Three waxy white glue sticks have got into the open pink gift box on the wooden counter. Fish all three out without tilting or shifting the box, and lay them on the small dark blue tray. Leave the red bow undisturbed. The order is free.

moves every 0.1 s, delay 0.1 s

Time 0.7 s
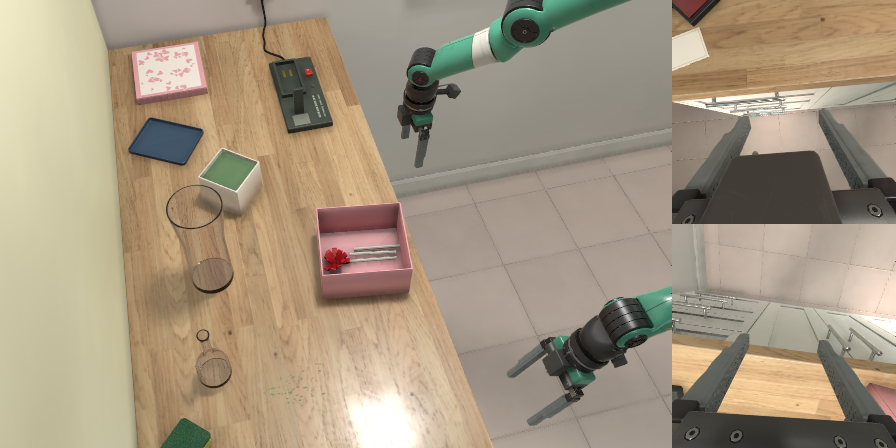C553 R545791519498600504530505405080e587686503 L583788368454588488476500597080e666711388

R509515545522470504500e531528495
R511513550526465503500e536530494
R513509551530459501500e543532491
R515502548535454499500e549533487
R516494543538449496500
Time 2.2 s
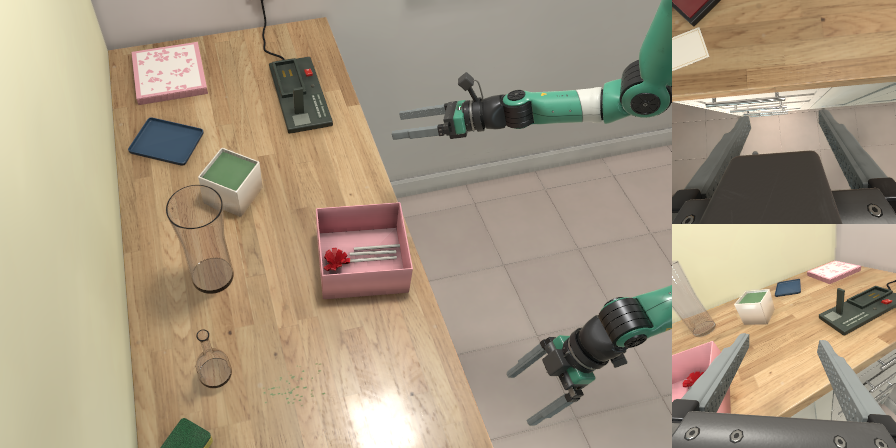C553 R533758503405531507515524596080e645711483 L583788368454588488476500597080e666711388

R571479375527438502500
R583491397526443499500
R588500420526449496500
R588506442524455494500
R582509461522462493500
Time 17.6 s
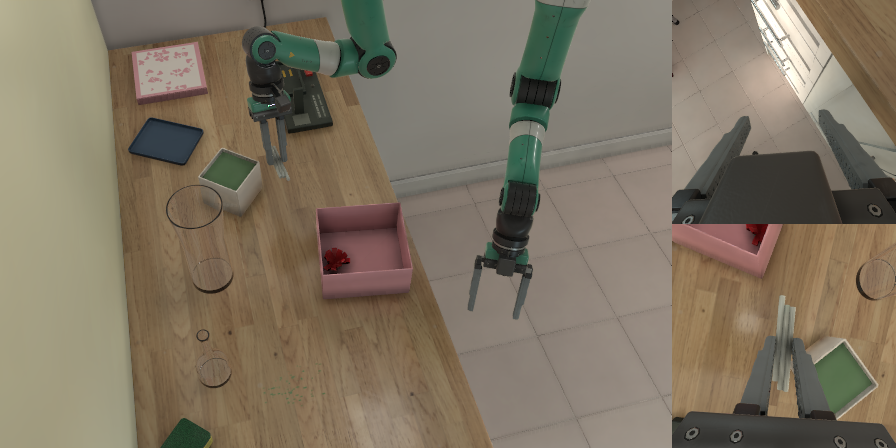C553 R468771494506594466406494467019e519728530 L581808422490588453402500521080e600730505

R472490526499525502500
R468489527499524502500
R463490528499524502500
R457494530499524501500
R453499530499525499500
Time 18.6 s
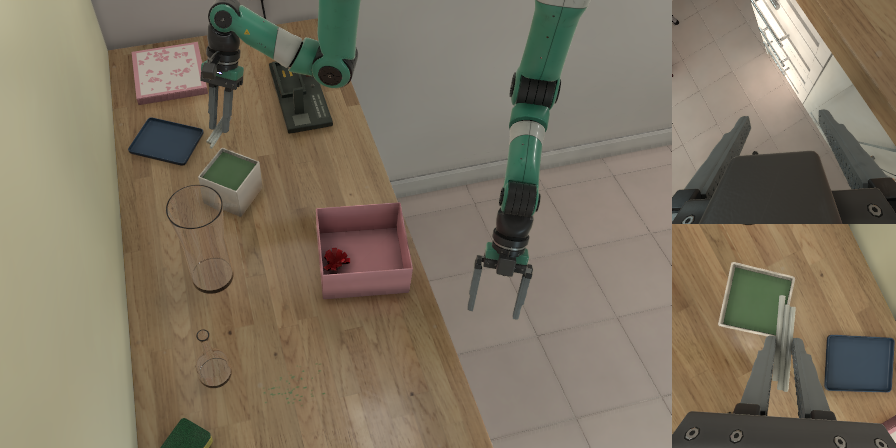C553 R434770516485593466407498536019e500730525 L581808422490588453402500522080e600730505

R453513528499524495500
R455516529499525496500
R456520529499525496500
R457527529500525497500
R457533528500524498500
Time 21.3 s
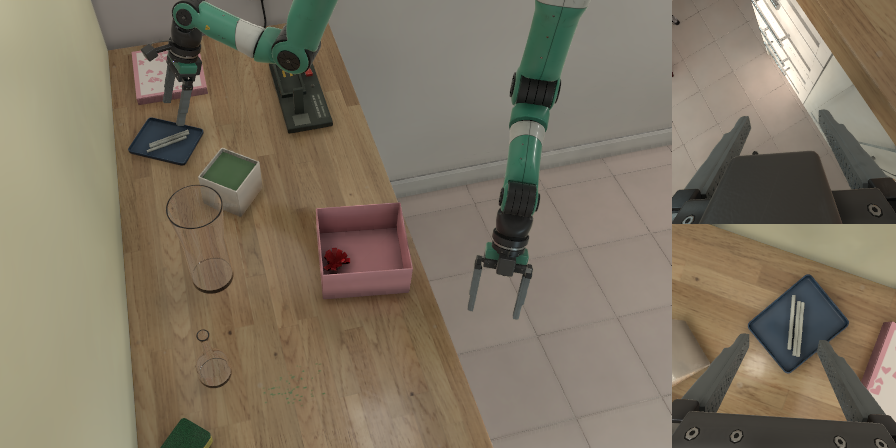C553 R407777537471593479452505588080e481727532 L581808422490588453402500521080e600730506

hold
R500499500500500500500
hold
R500500500
hold
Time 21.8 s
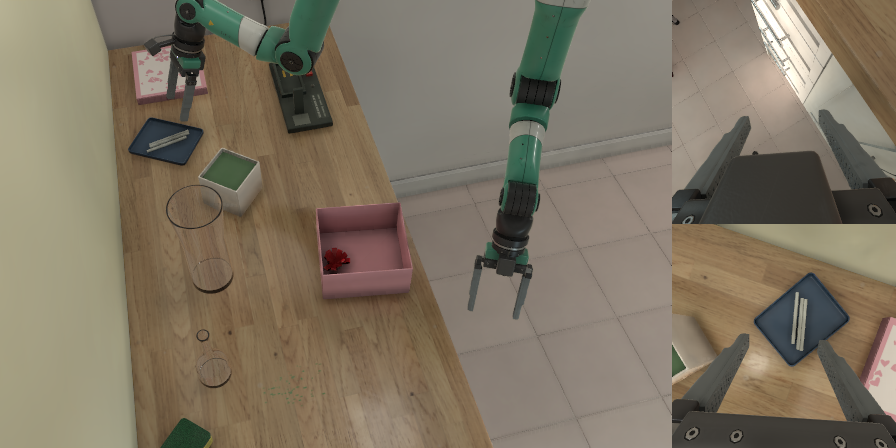C553 R409775537472593479452506588080e482727532 L581808422490588453402500521080e600730506

hold
hold
hold
hold
hold
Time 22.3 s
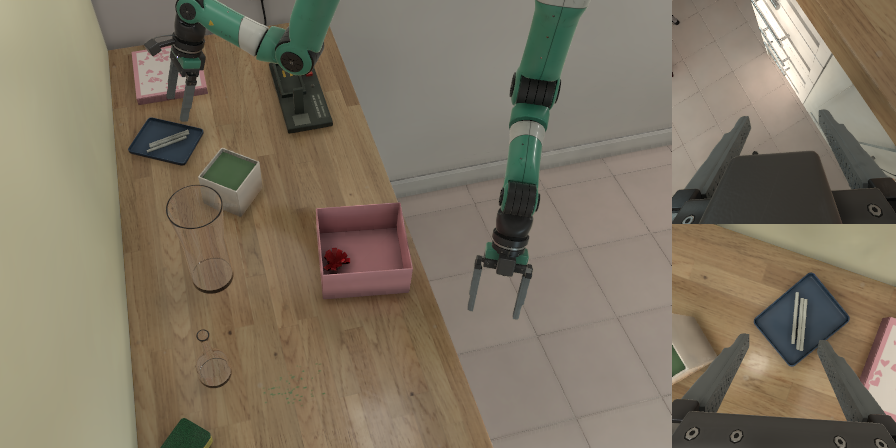C553 R409775537472593479452506588080e482727532 L581808422490588453402500521080e600730506

done
